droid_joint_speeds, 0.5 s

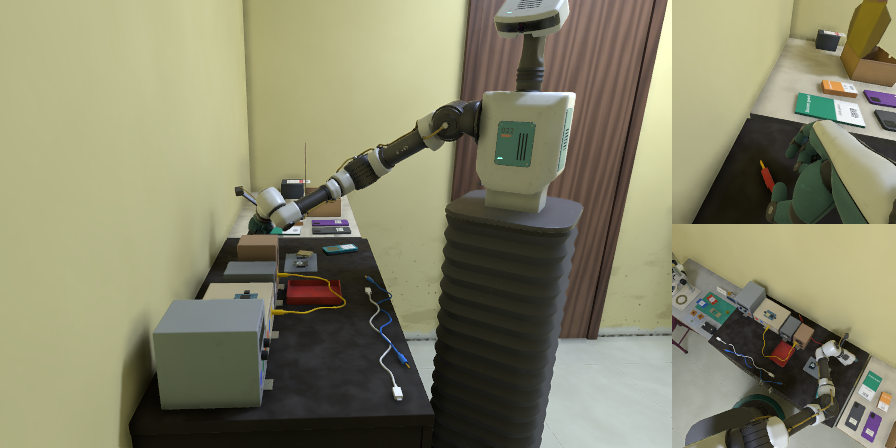R joints -8 59 67 18 -82 152, 226 -784 36, 23 -42 -88, -88 -48 0, 20, tips 17 23 107, 17 72 108, 7 43 74, -10 41 66, -21 39 60. Torso joints 456. Base. Camera 1254 248 538, -80 -53 -30, -55 83 1

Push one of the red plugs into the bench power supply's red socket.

[0.08, -0.05, -0.08, -0.06, 0.03, -0.05, 0.79, 0.000, 0.000, 0.000, 0.000, 0.000, 0.000, 0.000, 0.000, 0.000, 0.000, 0.000, 0.000, 0.000, 0.000, 0.000, 0.000, 0.000, 0.000, 0.000]
